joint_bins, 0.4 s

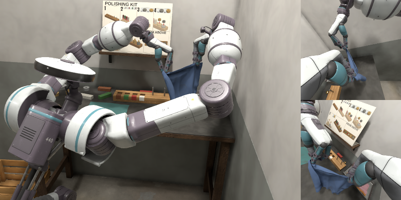R joints -10 124 82 77 128 -85 -18, 773 -340 1138, -11 11 -99, 66 75 1, 0, tips 19 50 153, 30 61 154, 6 62 155. L joints 150 16 -67 97 91 -81 49, 655 -209 1103, -11 -15 -98, -75 66 -2, 0, tips 19 -52 153, 33 -62 155, 6 -61 153. Torso joints 165. Base. Camera -586 -866 1582, 78 46 -43, 52 -85 3

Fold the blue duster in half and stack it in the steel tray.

123 133 134 121 129 120 113 0 128 128 128 128 128 128 128 128 128 127 122 132 120 139 126 92 0 128 128 128 128 128 128 128 128 128 128 128 128 128
